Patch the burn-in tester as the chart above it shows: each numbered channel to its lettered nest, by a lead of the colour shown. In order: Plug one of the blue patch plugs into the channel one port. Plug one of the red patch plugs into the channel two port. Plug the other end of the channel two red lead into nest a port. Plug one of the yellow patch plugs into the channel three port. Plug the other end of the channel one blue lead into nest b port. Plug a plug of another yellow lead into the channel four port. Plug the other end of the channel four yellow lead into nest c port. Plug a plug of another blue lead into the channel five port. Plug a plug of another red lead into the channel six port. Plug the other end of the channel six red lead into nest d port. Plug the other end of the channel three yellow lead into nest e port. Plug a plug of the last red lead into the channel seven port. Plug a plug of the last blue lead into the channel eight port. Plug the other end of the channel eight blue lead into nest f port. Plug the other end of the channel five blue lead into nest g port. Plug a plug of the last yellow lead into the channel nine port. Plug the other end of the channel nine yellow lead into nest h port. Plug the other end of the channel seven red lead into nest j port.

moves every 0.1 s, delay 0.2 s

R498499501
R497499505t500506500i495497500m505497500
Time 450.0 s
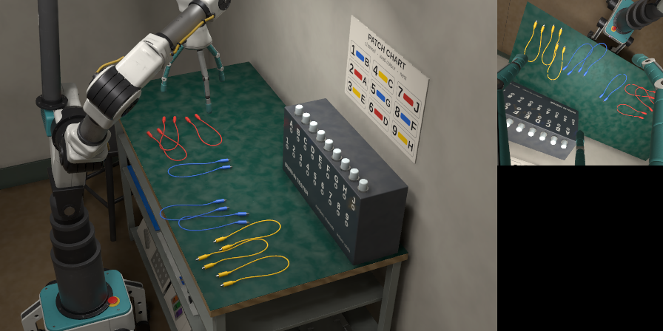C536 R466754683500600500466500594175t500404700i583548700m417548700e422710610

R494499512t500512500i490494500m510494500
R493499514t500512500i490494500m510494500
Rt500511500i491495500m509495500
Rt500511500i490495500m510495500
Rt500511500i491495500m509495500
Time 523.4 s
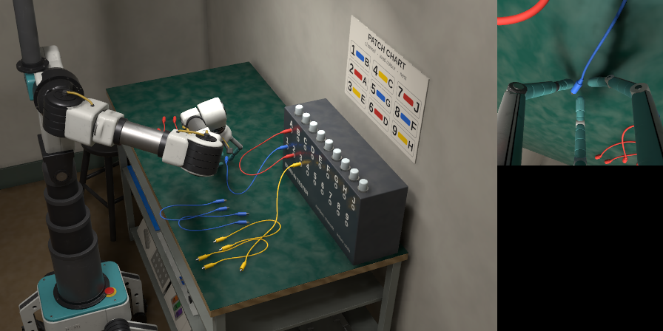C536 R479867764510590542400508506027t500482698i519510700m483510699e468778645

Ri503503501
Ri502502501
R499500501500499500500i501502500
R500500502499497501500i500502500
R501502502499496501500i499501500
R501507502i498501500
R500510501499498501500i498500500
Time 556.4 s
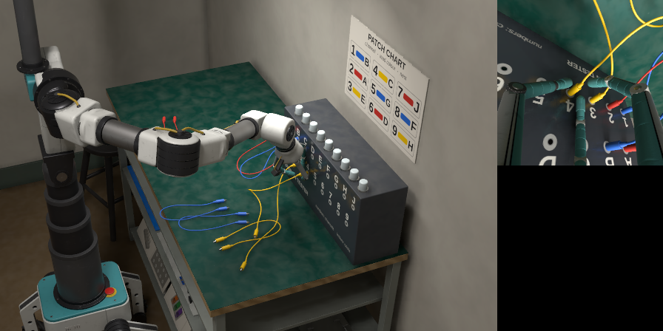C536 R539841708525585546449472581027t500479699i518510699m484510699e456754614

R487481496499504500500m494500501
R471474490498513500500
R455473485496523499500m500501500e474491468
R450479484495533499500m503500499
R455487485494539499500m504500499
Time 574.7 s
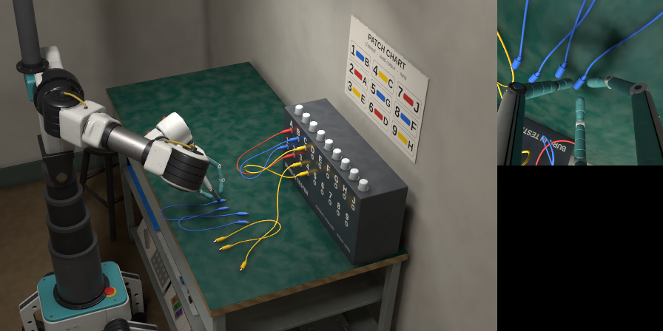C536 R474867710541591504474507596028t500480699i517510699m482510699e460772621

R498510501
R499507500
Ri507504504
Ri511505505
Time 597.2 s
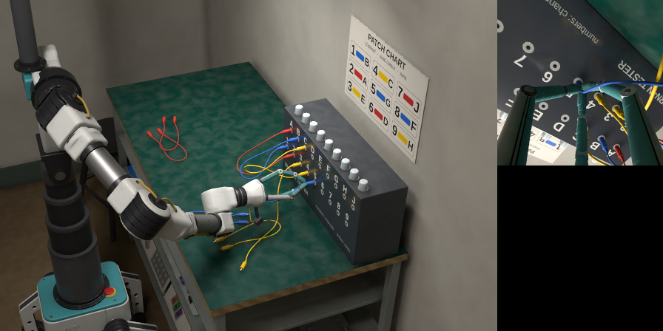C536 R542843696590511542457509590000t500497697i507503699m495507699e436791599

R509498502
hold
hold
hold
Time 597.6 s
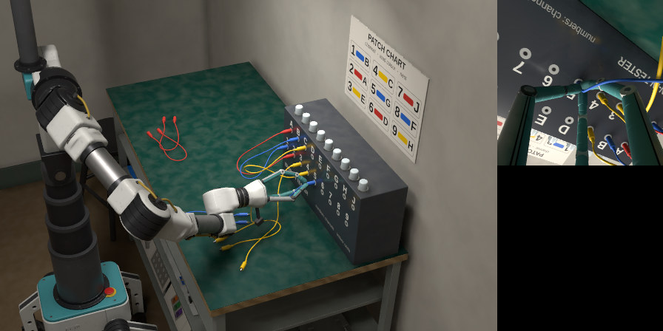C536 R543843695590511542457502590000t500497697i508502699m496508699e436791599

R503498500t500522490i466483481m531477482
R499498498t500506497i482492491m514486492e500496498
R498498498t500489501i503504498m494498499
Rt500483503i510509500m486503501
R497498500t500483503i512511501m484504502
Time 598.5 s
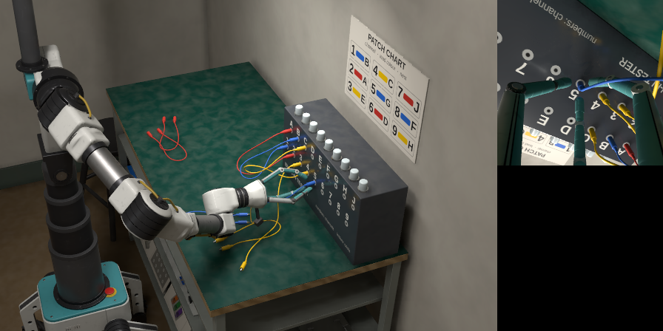C536 R542843695590511541458502591031t500478700i519511700m480510700e436790599

Rt500501500
R499496501499500502500i499499500m501500500
R499493501496501507500
R499489501493501514500i499500500
R498485500490501520500
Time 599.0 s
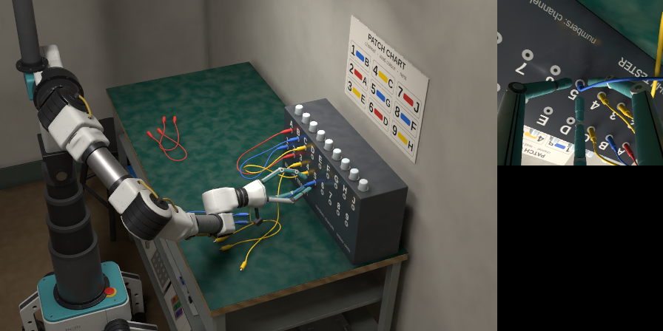C536 R542843695590513541458502591029t500479700i518510700m482510700e436789598

R496483500488501524500e504464491
R493481500487501526500e507459493
R490482499486501528500
R486483497485500529500
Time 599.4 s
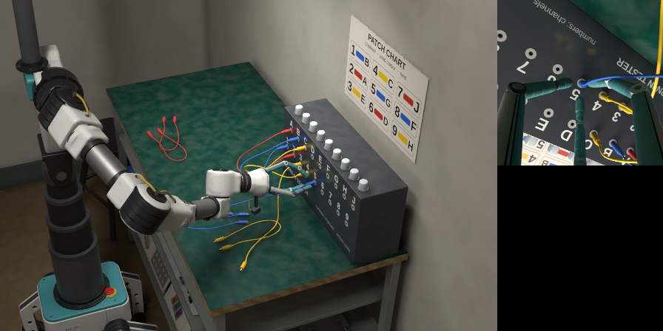C536 R542839694584541536459503591028t500479700i518511700m482510700e437780595

R476481495484499530500
R467479493483498532500
R455477503483496531500
R446476518484492528500
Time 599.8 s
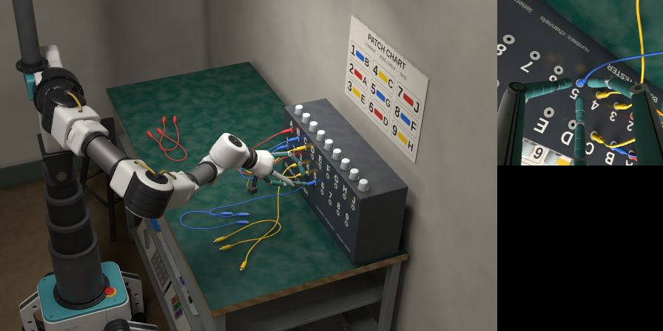C536 R536835692569567528458505591028t500479700i518511700m482510700e440768595

R443478537487488523500
R445480551489486517500e528480529
R448483559492485512500e530482534
R450484563493484509500
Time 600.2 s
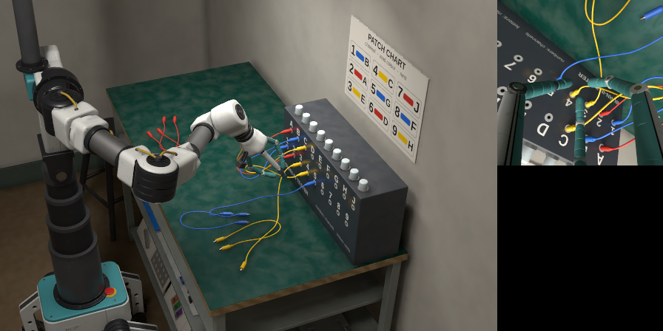C536 R519830699546586523447506585028t500479700i518511700m482510700e446760601

R451487565495484507500
R451490565496484505500
R451496565497484504500e527492544
R450501565498484502500
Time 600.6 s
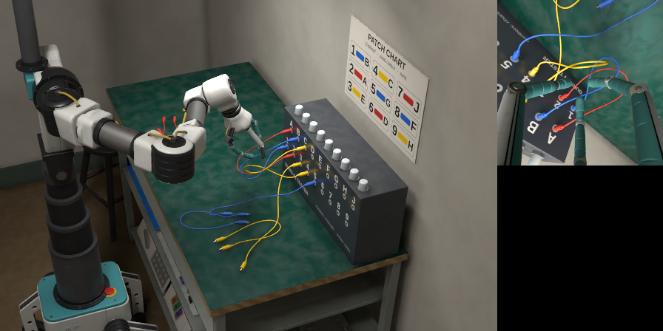C536 R501826722534591524432506573028t500479700i518511700m482510700e456755614

R450505564499484501500
R450508564500484500500
R450509564501484500500
R451509564501484500500e518505552
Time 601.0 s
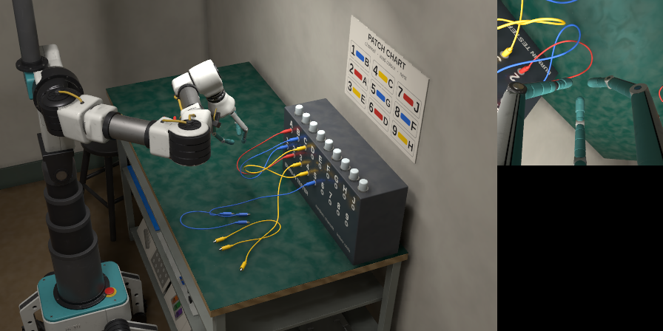C536 R487827740529592527421507561028t500479700i518511700m482510700e464755629

R450509564501484501500e516504555
R450509564501484501500e513504559
R450509564501484500500
R450509564501484500500
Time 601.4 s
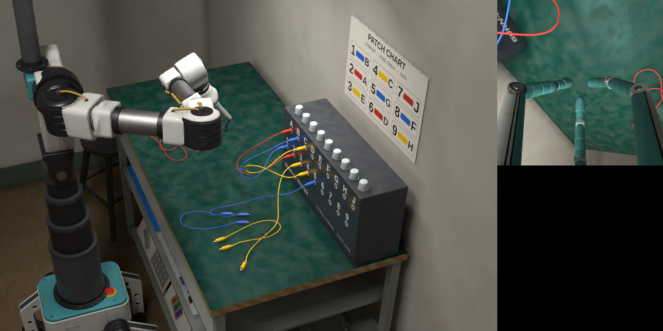C536 R472830760523592532412506547028t500479700i518511700m482510700e470756648

R451510564501484500500
R451511564500484500500
R452514563500484500500
R452519563501483500500e494513563
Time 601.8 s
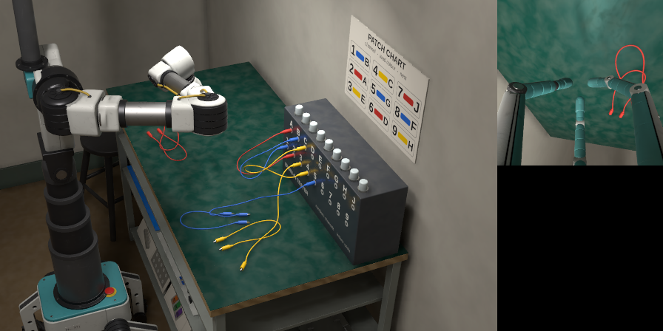C536 R456834781517592536405506531028t500479700i518511700m482510700e472759668

R452525561501484500500
R453528560501484500500
R454529560501484500500
R454530560501484500500
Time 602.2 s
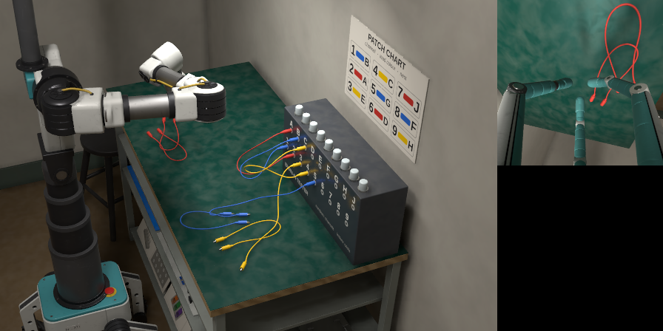C536 R441841801511592538401506513028t500479700i518511700m482510700e469763689

R455533556501485500500
R458537552501488500500
R464536542501491500500
R472533531
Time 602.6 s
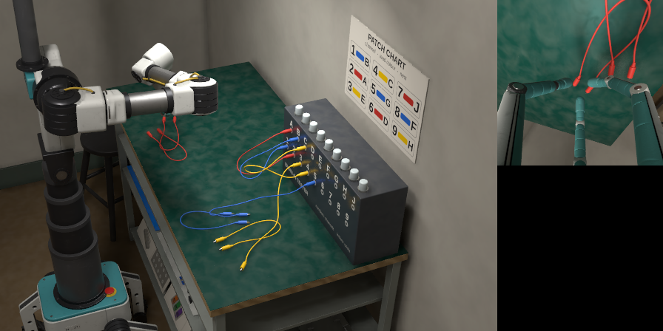C536 R427851819504592540400506497028t500479700i518511700m482510700e462771708

R482524519
R490514510
hold
hold
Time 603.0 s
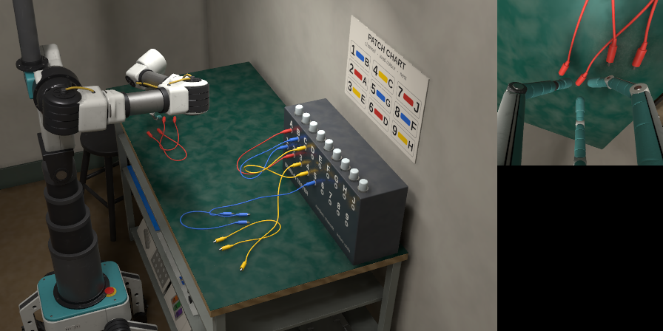C536 R420860827502591540400505493028t500479700i518511700m482510700e457777716

R499500500
hold
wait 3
R500500500
hold
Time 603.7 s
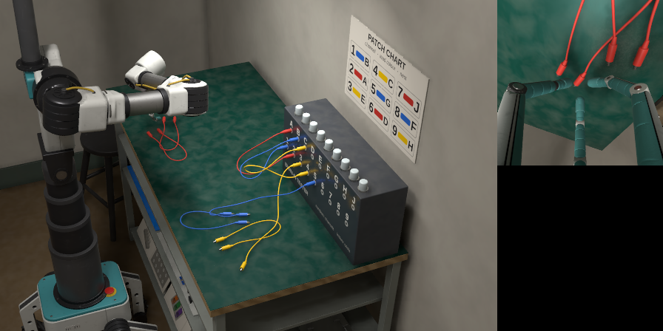C536 R420861827502591541400505493028t500479700i518511700m482510700e457777716

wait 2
R499501500
R498509502500502499500
R497518504500503498500
R496523504e492512508
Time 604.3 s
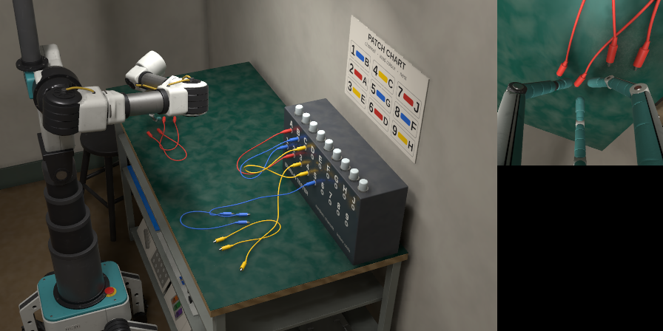C536 R420861827502591541400505493028t500479700i518511700m482510700e457778716

R497522503500502499500
R498516501
R499510501
Ri504502502
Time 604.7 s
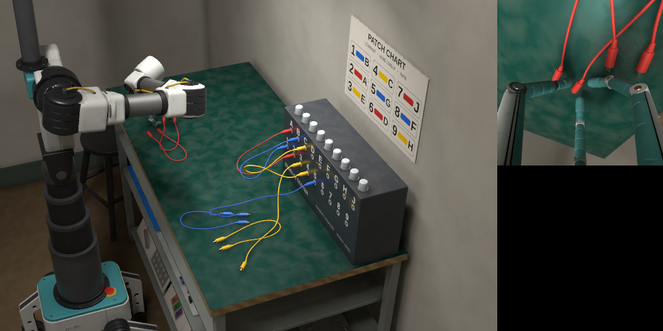C536 R419868828504591541400507496027t500479700i515509698m482510700e455781718

Ri507503503
Ri510503504
Ri512504505
Ri514505505
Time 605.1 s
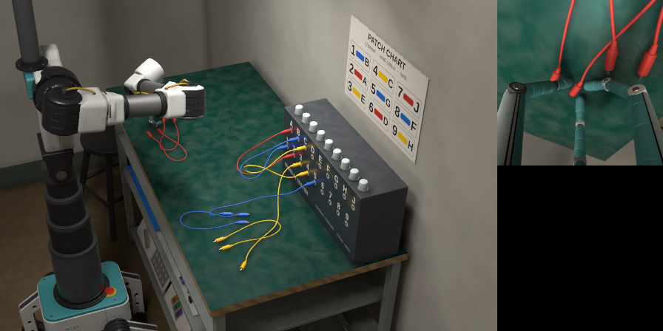C536 R419869828504591541400507496023t500479700i510507696m482510700e454782718

Ri515506506
Rt500503500i508502505m503498500
R500506500t500506500i503500504m505497500
R500509500i502499503m505497500
R500512500t500505500i501499503m505497500
R500514500t500501500i506502503m505497500
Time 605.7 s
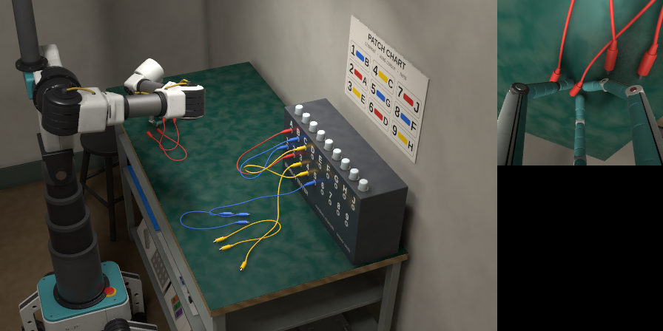C536 R419869828504591541400507496014t500484700i506505697m486508700e454782718

R500515500m505497500
Rm505497500
Rt500504499i500497501m506496497
Rt500512496i491492497m515491492
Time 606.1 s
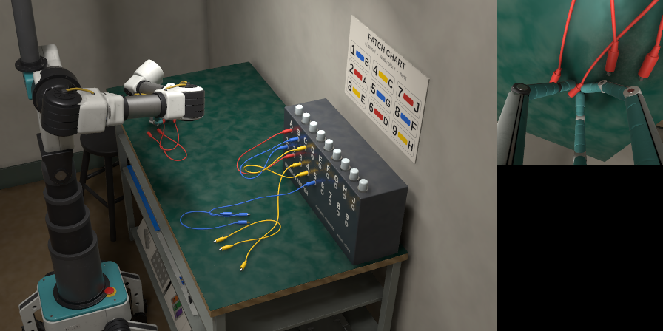C536 R420869828505591542400508496009t500485699i505505696m491506700e454783718

Rt500519493i482487492m524486487
Rt500520494i482486492m524486488
Rt500519494m523486488
hold
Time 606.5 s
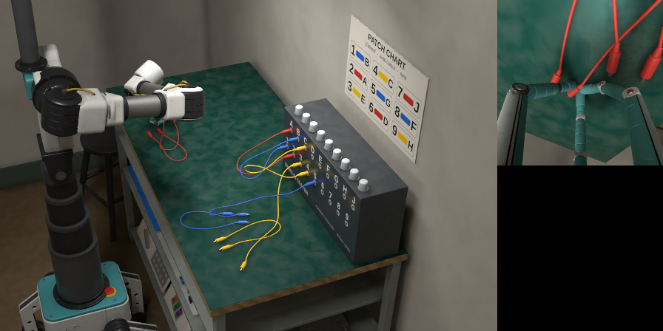C536 R420870828506591542400508496005t500487697i502505696m493505698e454783718

hold
R497502499
R497490499
R500471495498502501500
R505453488499503500500
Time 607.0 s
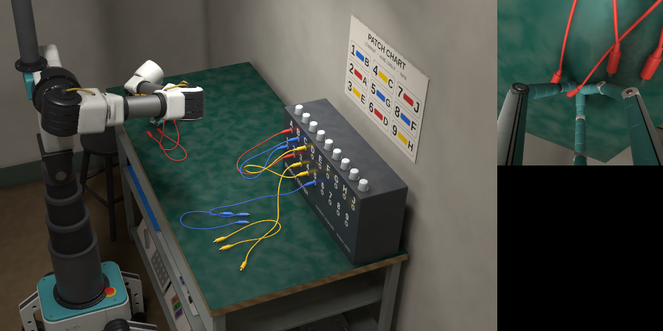C536 R420870828506591542400508496005t500487697i502505696m493504699e454782718

R516448472500506499500t500513496i491491495m515490493
R526455456500508499500
R534466444499510498500
R538473438499510498500i490491495e528477442
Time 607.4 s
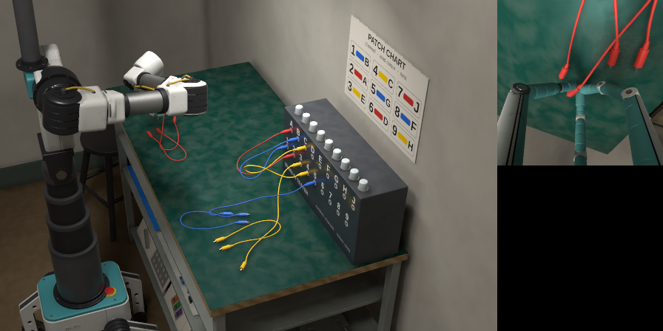C536 R423858824507591540400508500005t500487698i502505696m493505699e460774712

R539476436499511498500
R540478435499511498500
R540478435499511498500
R540478435499511498500
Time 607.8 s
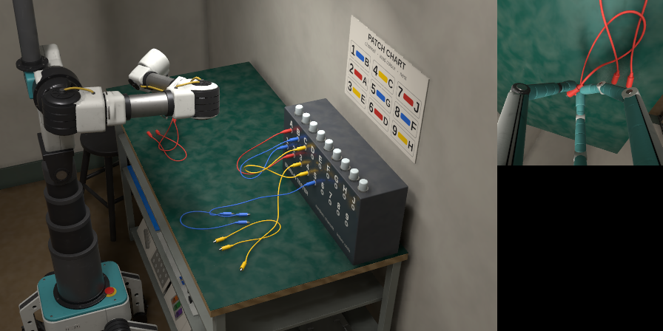C536 R435849804513591539401510511005t500487698i502505696m493505699e468768693

R540478436499511498500
R540479436498511499500
R540479436498511499500
R540479436498511498500e497482432
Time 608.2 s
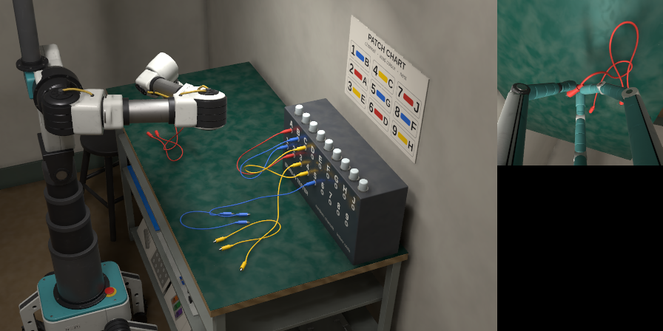C536 R449842783520591537403512523005t500487698i502505696m493505699e472763671

R540479436498511498500e493481431
R540479436498511498500e489482430
R540479436498511498500e485484432
R539479436498510498500e481486433
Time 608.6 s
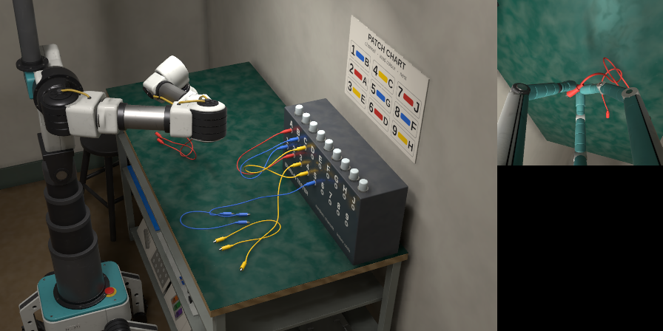C536 R463836763525591533407514534005t500487698i502505696m493505699e470757649

R540478436499510498500e476488433
R539478436499511499500e473488437
R540478436499511499500
R540478437498511499500
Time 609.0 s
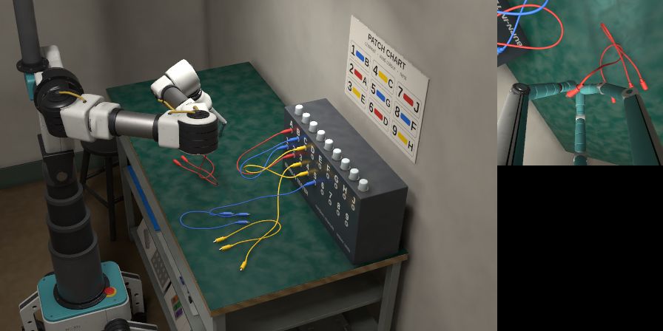C536 R478828739531591528412516545005t500487698i502505696m493505699e464753628

R540479437498511498500
R540478437498511498500
R540478436498511498500
R540478436498511498500
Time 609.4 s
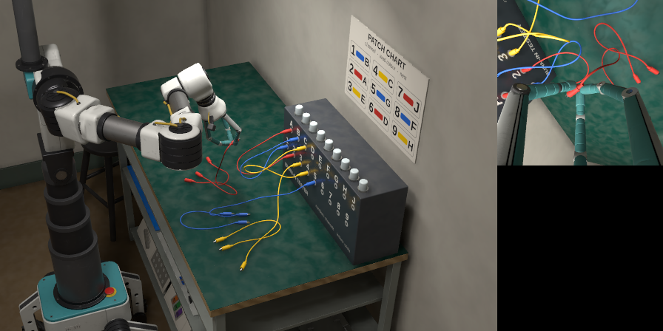C536 R489823721534591524418517554005t500487698i502505696m493505699e454751611

R541478436498511499500
R541478436498511499500e470498470
R541478436498511499500
R540481438498511498500
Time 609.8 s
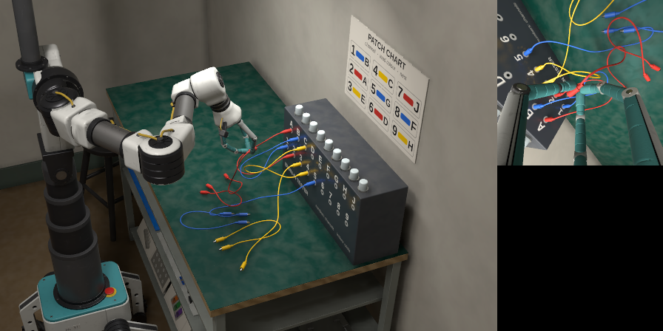C536 R503816700538591518425519563005t500487698i502505696m493505699e444751600

R538495443498512498500
R535513451497513498500
R526538468497513499500
R518557487497513499500
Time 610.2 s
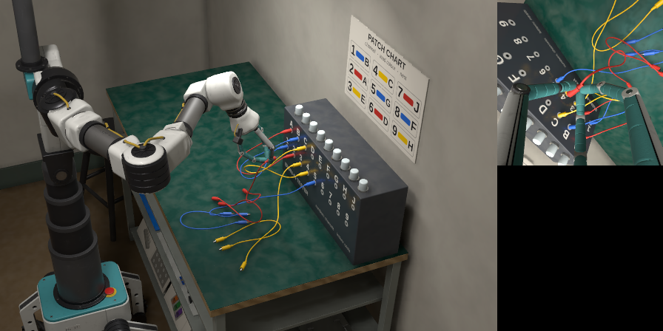C536 R518813678542590511435521573005t500487698i502505696m493505699e438752594

R518567503498511499500e519513516
R524567512498510498500e527513526
R538552519499508498500
R547535522499505499500t500515495i489490494
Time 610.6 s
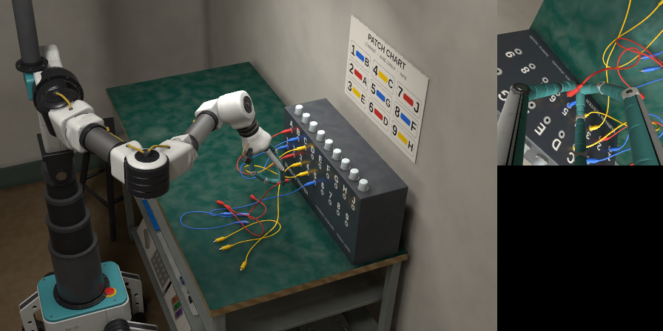C536 R524829675542590504444523579005t500487698i502505696m493505699e443756598

R546520521t500517494i486488493m518488491
R539509518t500519493i484487491m521487489
R525502511500501499500t500520493i483486491m522486489
R512499506t500513495i490491495m515491493
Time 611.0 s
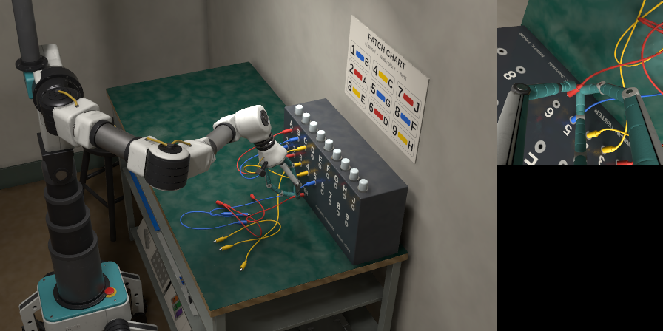C536 R538841681543590500448525582005t500487698i502505696m493505699e453758610

Rt500513496
hold
hold
hold
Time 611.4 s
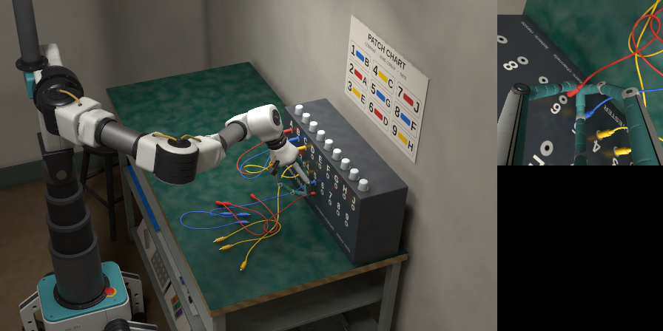C536 R543842683543590500449525582005t500487698i502505696m493505699e455759612

hold
hold
R498498501
hold
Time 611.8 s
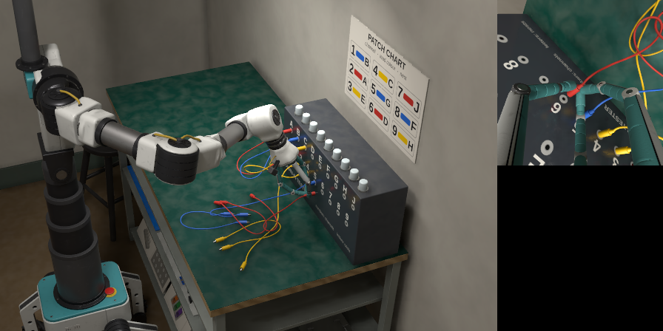C536 R543842683544590500449525582005t500487698i502505696m493505699e455759612

hold
hold
hold
Rt500516494i488489494m517489492
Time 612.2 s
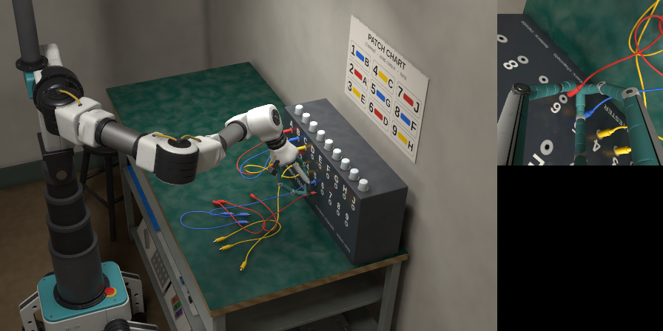C536 R543842683544590500449525582005t500487698i502505696m493505699e455759612

R501498501500499500500t500518493i485487492m519487490
R503499502m520487490
R505499503500498500500t500518493
R505500504499498500500
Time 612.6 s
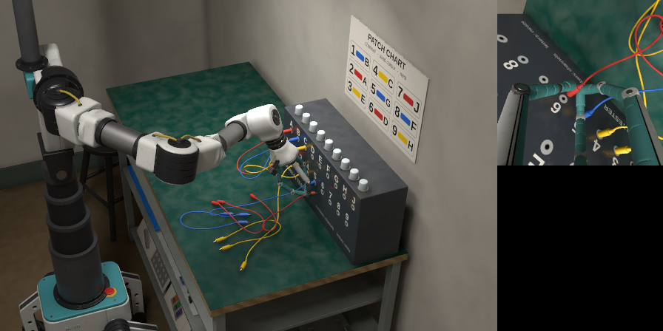C536 R543842683544590500449525582005t500487698i502505696m493505699e455759612

R506500503
R506499503
R506499503500499499500
R505498503501499500500
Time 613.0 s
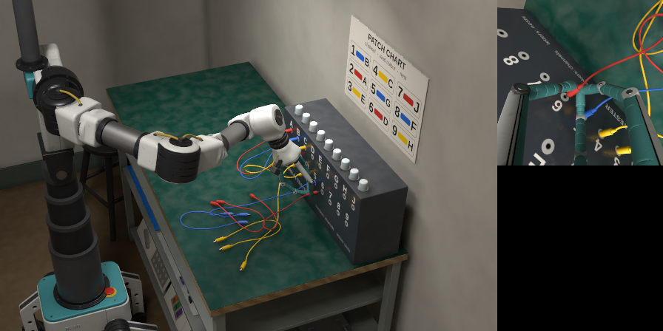C536 R545842684543590500447525581005t500487698i502505696m493505699e456759614

R505498502503499501500
R504498502506500502500
R504498501508500503500t500519493i483486491m522486489
R504497500510500503500t500522492i480484489m525484487
